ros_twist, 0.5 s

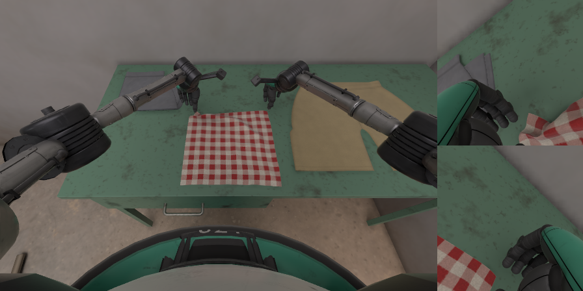R 634 -197 880, -5 -3 -100, 100 6 -5, 28, tips 15 25 124, 21 68 125, 4 68 125, -12 69 121, -28 71 109. L 618 95 878, -15 1 -99, -97 -21 14, 28, tips 15 -25 124, 21 -68 125, 4 -69 125, -13 -69 122, -28 -71 109. Base. Head 0 56. Camera 80 0 1424, 54 0 -84, 0 -100 0

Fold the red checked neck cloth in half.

right_twist: {linear: {x: 0.000, y: -0.001, z: -0.030}, angular: {x: 0.00, y: 0.00, z: 0.00}}
right_gripper: {position: 0.028}
right_thumb: {thumb_x: 0.000, thumb_y: 0.000, thumb_z: 0.000}
right_index: {index_x: 0.000, index_y: 0.000, index_z: 0.000}
right_middle: {middle_x: 0.000, middle_y: 0.000, middle_z: 0.000}
right_ring: {ring_x: 0.000, ring_y: 0.000, ring_z: 0.000}
right_little: {little_x: 0.000, little_y: 0.000, little_z: 0.000}
left_twist: {linear: {x: 0.000, y: 0.000, z: -0.029}, angular: {x: 0.00, y: 0.00, z: 0.00}}
left_gripper: {position: 0.028}
left_thumb: {thumb_x: 0.000, thumb_y: 0.000, thumb_z: 0.000}
left_index: {index_x: 0.000, index_y: 0.000, index_z: 0.000}
left_middle: {middle_x: 0.000, middle_y: 0.000, middle_z: 0.000}
left_ring: {ring_x: 0.000, ring_y: 0.000, ring_z: 0.000}
left_little: {little_x: 0.000, little_y: 0.000, little_z: 0.000}
cmd_vel: {linear: {x: 0.000, y: 0.000}, angular: {z: 0.000}}
head: {pan: 0.00, tilt: 0.00}
